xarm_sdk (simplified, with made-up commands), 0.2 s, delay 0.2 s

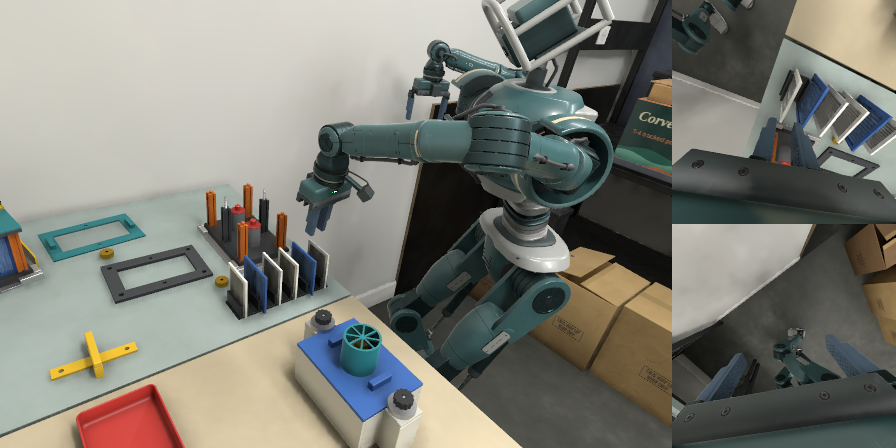R 102 -469 217, 0 0 -100, -98 -18 0, 110. L 509 153 134, 11 -13 -98, 76 64 0, 22. Base. Camera 610 972 613, -15 -86 -49, -99 11 11
right.set_servo_cartesian([101.5, -469.0, 216.7, -179.9, -0.2, -79.9])
right.set_gripper_position(850)
left.set_servo_cartesian([509.3, 153.0, 134.2, -180.0, 10.0, 130.1])
left.set_gripper_position(170)
base.move(0.0, 0.0, 0.0)

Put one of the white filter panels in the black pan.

left.set_servo_cartesian([502.2, 165.8, 125.5, -180.0, 0.8, 121.3])
base.move(0.1, 0.0, 0.0)
